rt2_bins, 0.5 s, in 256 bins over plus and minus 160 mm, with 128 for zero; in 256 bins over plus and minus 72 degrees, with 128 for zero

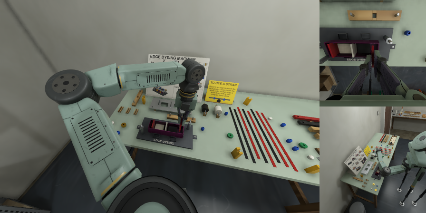R 563 -169 122, -8 4 -100, -35 -94 -1, 5. Base. Camera 237 -12 551, 71 -11 -70, -15 -99 0

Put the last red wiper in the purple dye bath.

0 130 128 119 127 127 128 255 128 128 128
